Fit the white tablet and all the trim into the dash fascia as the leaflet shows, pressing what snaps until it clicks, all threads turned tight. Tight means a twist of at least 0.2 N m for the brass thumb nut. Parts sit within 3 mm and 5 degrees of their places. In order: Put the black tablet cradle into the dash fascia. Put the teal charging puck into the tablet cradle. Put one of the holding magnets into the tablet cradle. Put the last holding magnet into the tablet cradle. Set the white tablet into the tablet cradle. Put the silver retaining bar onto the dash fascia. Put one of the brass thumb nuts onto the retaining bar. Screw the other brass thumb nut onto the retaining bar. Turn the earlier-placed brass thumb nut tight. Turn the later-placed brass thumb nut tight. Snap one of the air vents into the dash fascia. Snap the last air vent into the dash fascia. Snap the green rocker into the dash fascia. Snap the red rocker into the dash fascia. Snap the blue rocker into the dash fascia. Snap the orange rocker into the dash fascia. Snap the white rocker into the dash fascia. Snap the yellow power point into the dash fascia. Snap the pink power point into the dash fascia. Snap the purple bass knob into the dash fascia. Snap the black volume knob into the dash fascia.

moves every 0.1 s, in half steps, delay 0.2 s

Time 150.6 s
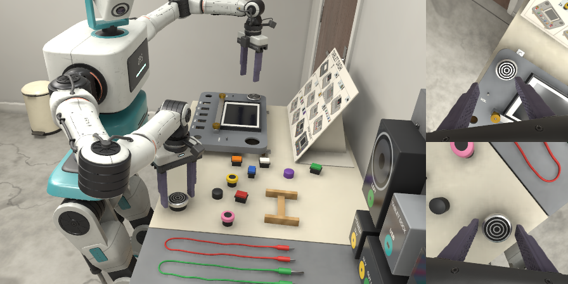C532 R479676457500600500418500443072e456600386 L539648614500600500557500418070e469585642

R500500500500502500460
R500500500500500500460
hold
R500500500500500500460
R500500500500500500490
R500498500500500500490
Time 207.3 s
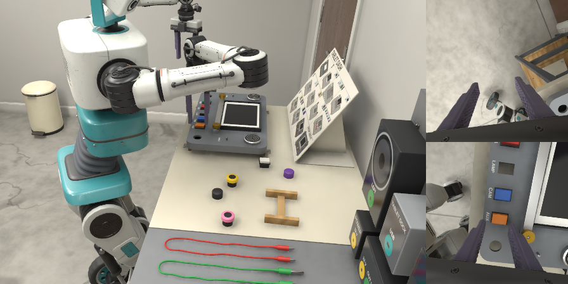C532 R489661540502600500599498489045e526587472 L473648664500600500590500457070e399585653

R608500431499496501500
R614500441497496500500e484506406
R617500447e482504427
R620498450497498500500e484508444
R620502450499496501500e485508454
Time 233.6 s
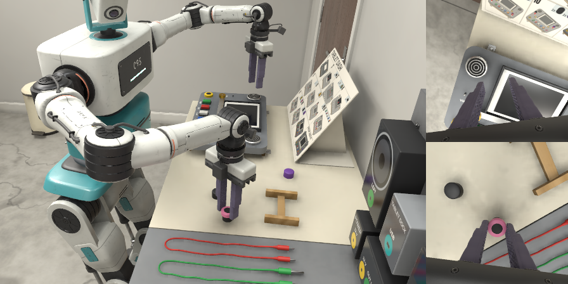C532 R513671445500600500569500428034e459595395 L543648596500600500540500408048e482594637

R471478619
R468480622
R468480622e553478573
R469480620
R469480620
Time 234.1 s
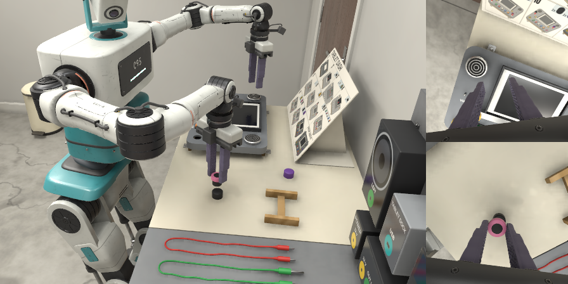C532 R504665477499600500569500428034e474591412 L543648596500600500540500408048e482594637

R469480620
R469480620
R469480620
R471482616
R474490597
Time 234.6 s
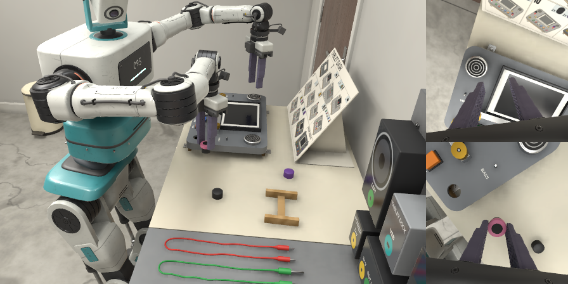C532 R496659510499600500569500428034e485587440 L543648596500600500540500408048e482595637

R483498573
R491506543
R496510520
R498508507
R500502500501500499500
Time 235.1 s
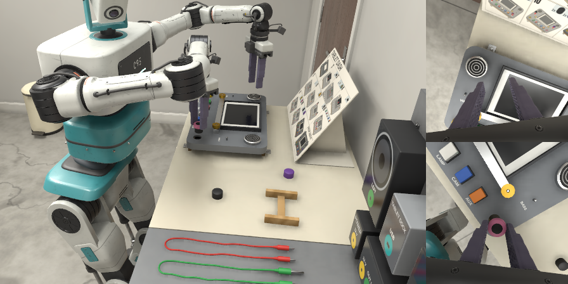C532 R491658531499600500569500428034e487587456 L543648596500600500540500408048e482595637

hold
hold
R497510497
R496522496499500501500
R496524496
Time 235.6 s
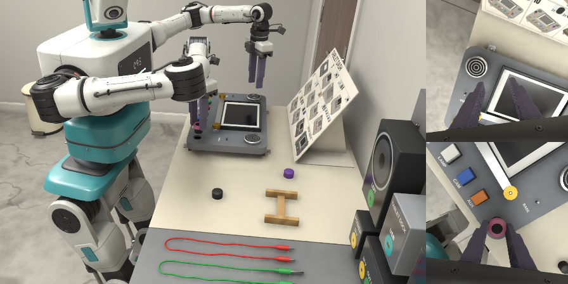C532 R491659531500600501569501428034e487587456 L543648596500600500540500408048e482595637

R499520499
R499514499
R500510500
R500506500
hold
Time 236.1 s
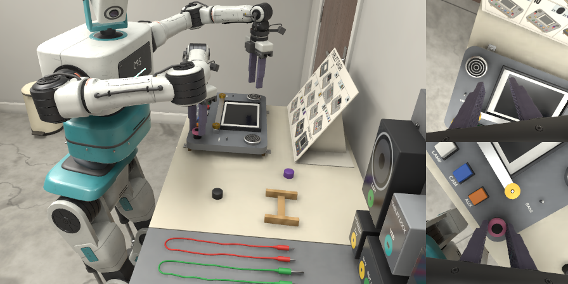C532 R490664531499600500569501428034e487590456 L543648596500600500540500408048e482595637

hold
R500512500
R500524500
R500528500
R500524500
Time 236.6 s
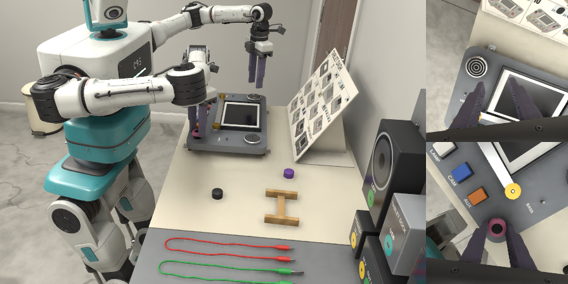C532 R490667531499600500569501428034e487591456 L543648596500600500540500408048e482595637

R501528499
R501536499
R501538499
R501534499
R501526499
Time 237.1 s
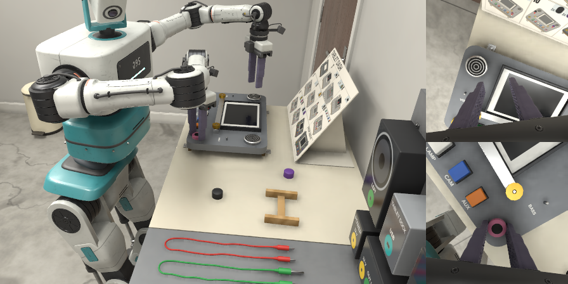C532 R490669531500600500569500428034e487592456 L543648596500600500540500408048e482594637

R501516499
R501506499
R501498499
R501496499
hold
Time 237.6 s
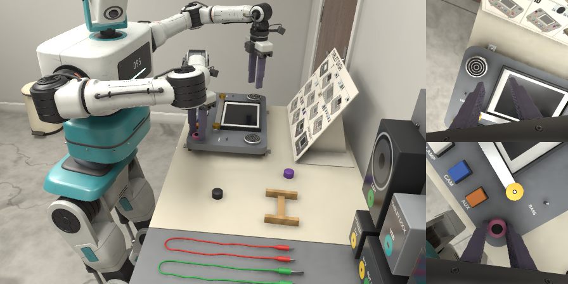C532 R490669531500600500569500428034e487592456 L543648596500600500540500408048e482595637

hold
hold
R500500500500500500500
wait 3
R500500500500500500514 L500502500500500500497
hold
L500500500
hold
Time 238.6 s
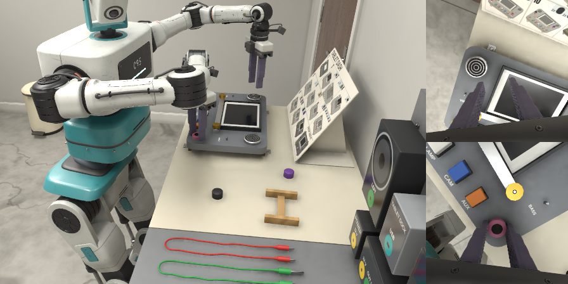C532 R490669531500600500569500428034e487592456 L543648596500600500540500408048e482595637

hold
R500484494 L503494486
R502464487 L507490469
R505454461 L511496438
R506452429 L520510409
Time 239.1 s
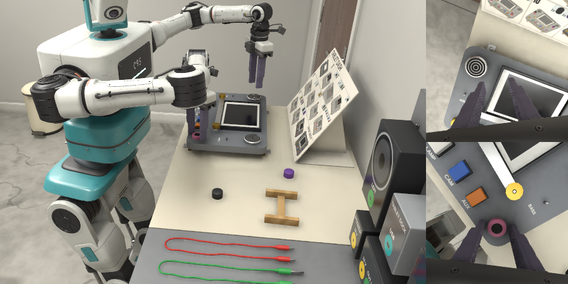C532 R490665529500600500569500428048e487590455 L544647593500600500540500408045e484594636

R509460403 L523520389
R508470387 L525522382
R510476383 L524524381
R511478382 L524524381e560492423
R510478380 L524524384
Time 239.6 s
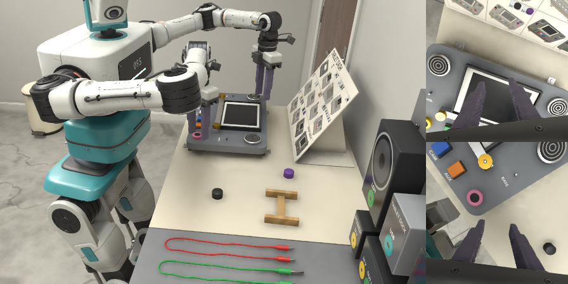C532 R492655506500600501569500428048e481585428 L549651567499600500540500408045e502593620

R508476381 L524522384
R511476384 L525524382
R511478387 L525524382499498499500
R507484404 L524524381
R506492427 L525524382
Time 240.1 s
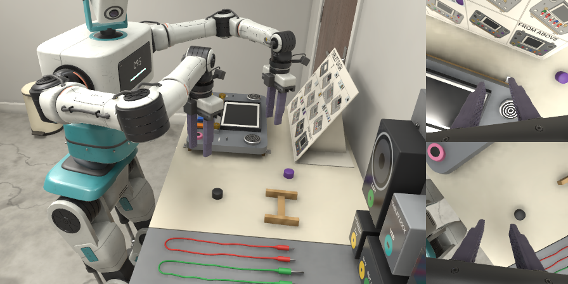C532 R495649474500600501569500428048e464585401 L556658534499600500540501408045e515593593

R505500455 L525524385
R502504476 L523526389
R501504489 L520532409
R500502497 L516534437500500497500
L510530466
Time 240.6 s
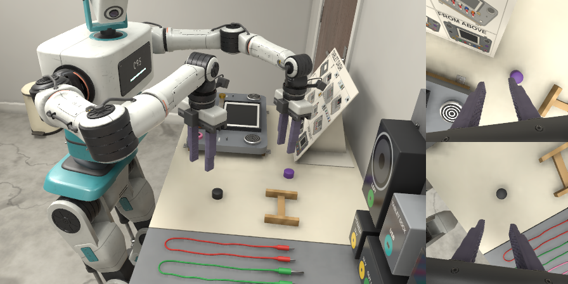C532 R496647459500600500569500428048e457587394 L561665501499600500541501409045e518597560

L505522487
L504512499
hold
hold
L499512501
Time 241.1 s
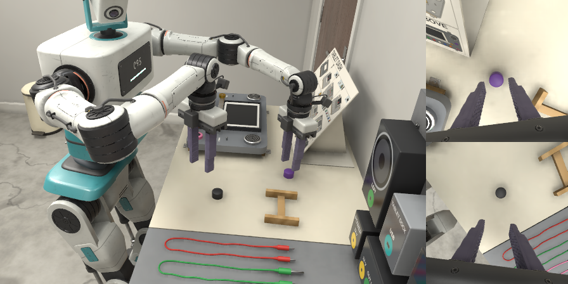C532 R496648459500600500569500428048e457587395 L563671495500600500541500409045e517600553

L499524501
L500534503
L501536501
L500530500
L499518499
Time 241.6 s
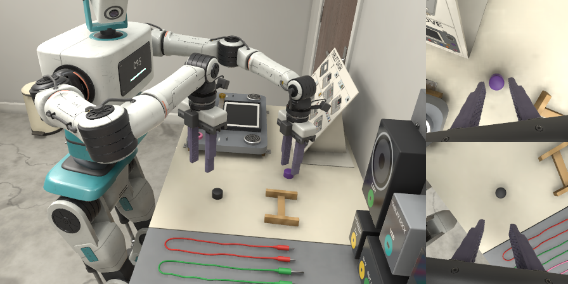C532 R496648459500600500569500428048e457587395 L563677495500600500541500409045e517604554

L500508500
hold
hold
hold
L500500500500500500460
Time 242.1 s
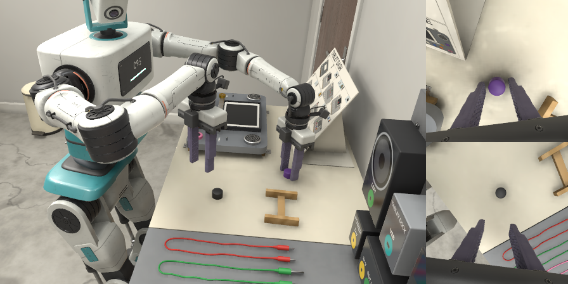C532 R496648459500600500569500428048e457587395 L563680495500600500541500409045e516605554

L500500500500500500460
L500500500500500500460
hold
L500500500500500500461
hold
L499488501
L497470503
L481450512
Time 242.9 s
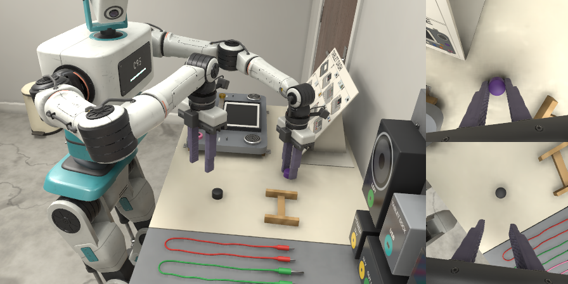C532 R496648459500600500569500428048e457587395 L563680495500600500541500409030e517604554

L455436528
L431438546
L414454557e501464602
L404466564500500503500
L396470568
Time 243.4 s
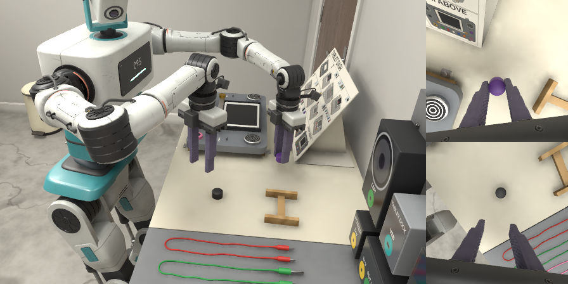C532 R496648459500600500569500428048e457587395 L552665503501600500541499409030e519595574

L394470567
L395472569
L407482561
L427504548
L450520532
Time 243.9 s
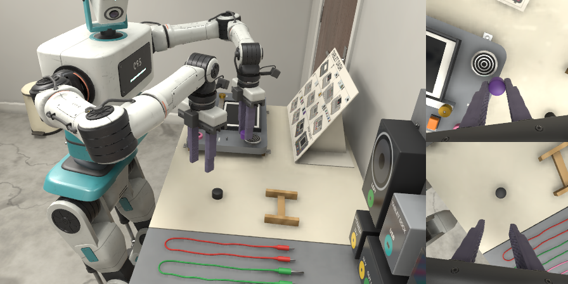C532 R496648459500600500569500428048e457587395 L524657521501600499541499409030e514591598

L475524514
L493518504
hold
hold
hold
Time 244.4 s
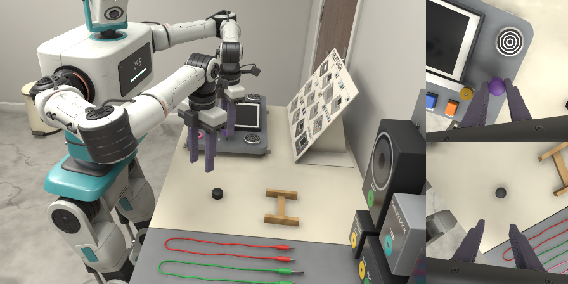C532 R496648459500600500569500428048e457587395 L515661527500600500541500409030e512593602

L500510500
L500520500
L500522500
L500516500
L500508500
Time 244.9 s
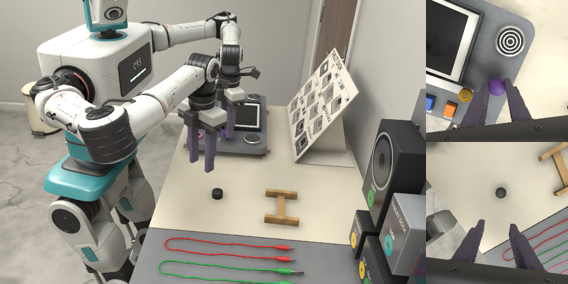C532 R496648459500600500569500428048e457587395 L515664527500600500541500409030e512595602

hold
L500506500
hold
L500500500
L500506500
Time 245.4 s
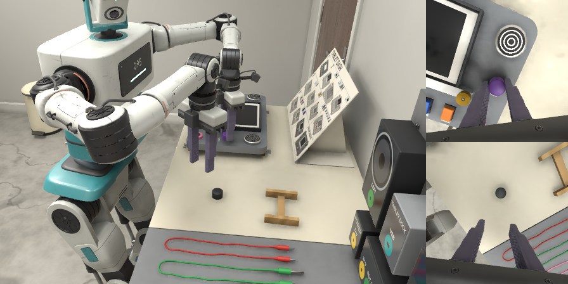C532 R496648459500600500569500428048e457587395 L515666527500600500541500409030e512595602

L500514500
L500516500
L500520500
L500526500
L500532500
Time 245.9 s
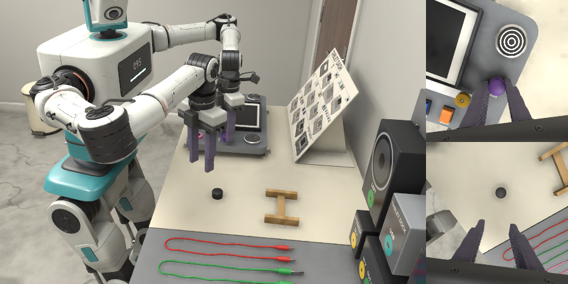C532 R495647459500600500569500428048e457587395 L515667527500600500541500409030e512596602

L500534500e501506499
L500532500e501504499
L500524500e500508503
L500516500
L500506500
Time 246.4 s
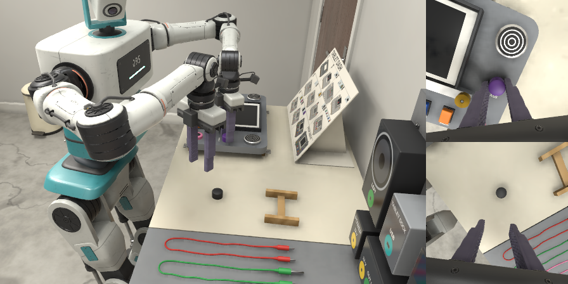C532 R495647459500600500569500428048e457587394 L515668527501600500541499409030e512595602

L500498500
L500496500
hold
hold
L500500500500500500500
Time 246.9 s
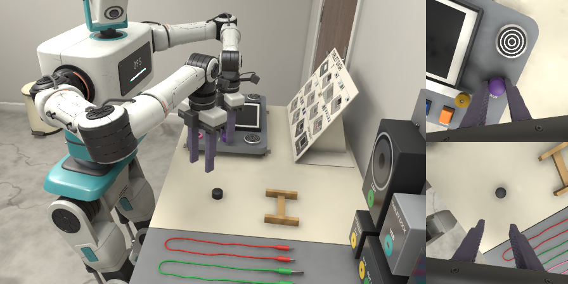C532 R496647459500600500569500428048e457587395 L515668527500600500541499409030e512595602

hold
hold
hold
L500500500500500500516
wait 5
R500500494 L500492500
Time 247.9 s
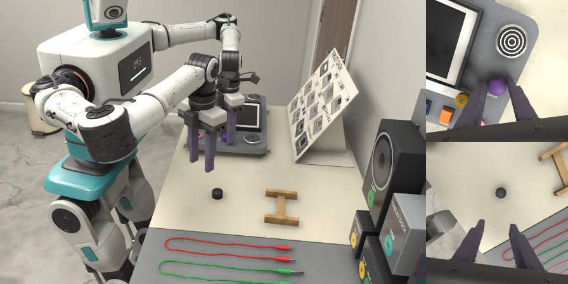C532 R496648459500600500569500428048e457587395 L515668527500600500541499409046e512595602

R500500479 L500474497
R499500457 L496456484
R499500431 L494446454
R497500408 L491452427
R498502394 L487472400
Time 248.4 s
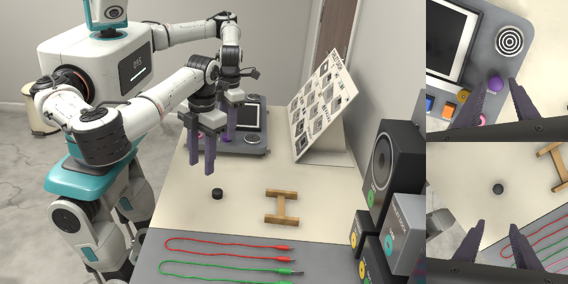C532 R495647452500600500570500428048e450588390 L514661524500600499541499409046e514591598

R498502391 L485492386
R496500392 L486500380500500500500e511488379
R497498405 L486500380
R498498426 L486500380
R498500450 L485512386
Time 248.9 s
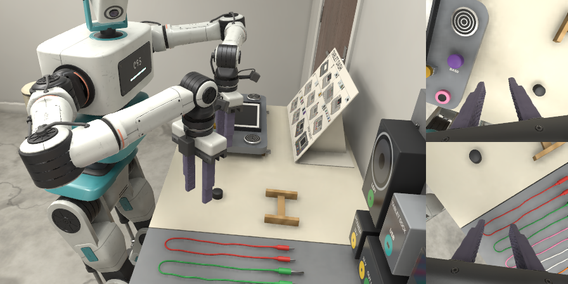C532 R494648423500600501569501428048e432593381 L511655495500600501541501409046e518588566

R500502470 L487534403
R502500485 L492552429
R500500494 L497560462
R500500500 L501554486
L502538496
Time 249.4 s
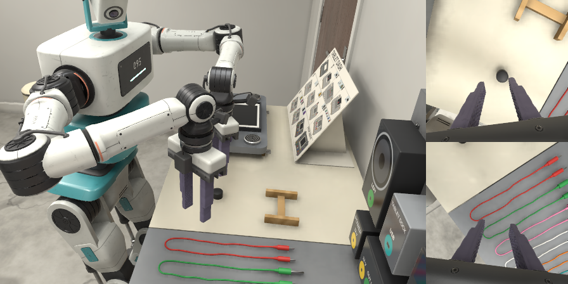C532 R494648413500600500569500428048e428594380 L507663470500600501541501409046e513593544

L501520499
hold
hold
hold
L500512500
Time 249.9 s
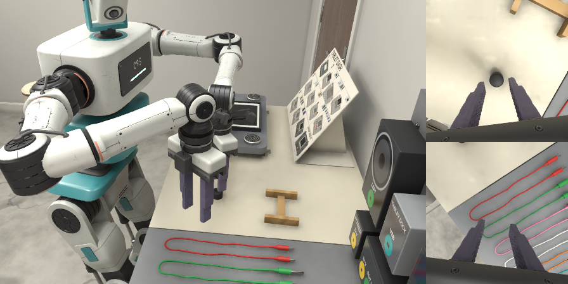C532 R494648413500600500569500428048e428594380 L507670469500600500541500409046e513596543

L501526501
L500536503
L500538500
L500530500
L500518500
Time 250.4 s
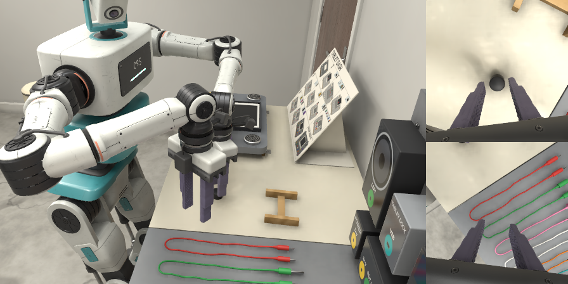C532 R494648413500600500569500428048e428594380 L507677469500600500541500409046e513600543

L500508500
hold
hold
L500500500
L500500500501500501460
L500500500501500501460
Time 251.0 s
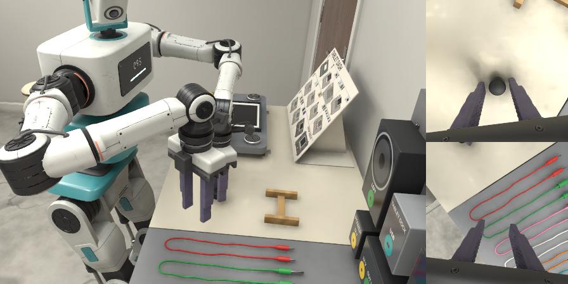C532 R494648413500600500569500428048e428594380 L507680469500600500541500409046e513601543

L499500499500500500460
hold
L500500500500500500462
hold
L500496500
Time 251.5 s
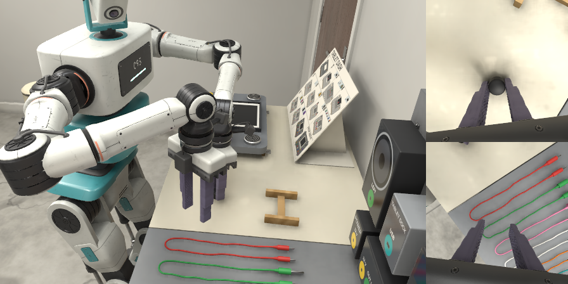C532 R494648413500600500569500428048e428594380 L507680469500600500541501409031e513601543

L500480500
L501458501
L502434511
L503422530
L507434564
L510456597
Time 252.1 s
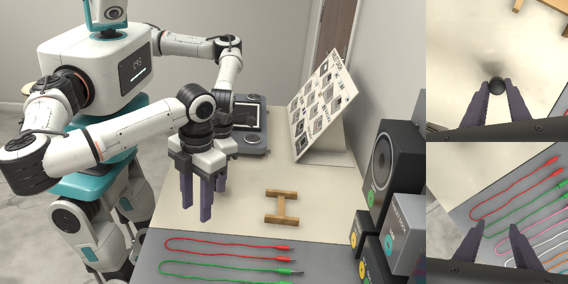C532 R494648413500600500569500428048e428594380 L507669471500600500541500409031e514594547

L512474617
L513486624
L513490627
L514492628e487496625
L514492628e475492626
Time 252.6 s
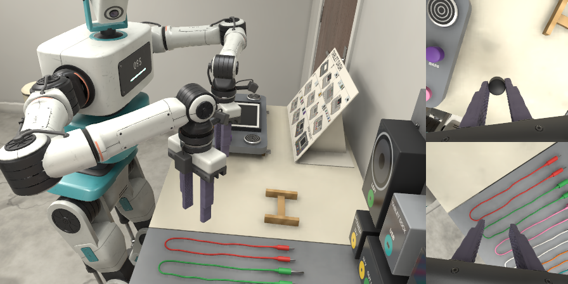C532 R494648413500600500569500428048e428594380 L510659499500600499541499409031e518590578

L511492628
L511492628
L514492628
L514490628
L514490628
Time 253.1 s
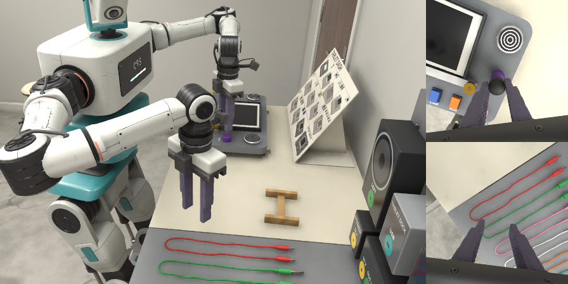C532 R494648413500600500569500428048e428594380 L515656538500600499541500409031e506591613

L514492628
L514492628
L514490628
L514490628
L514492628
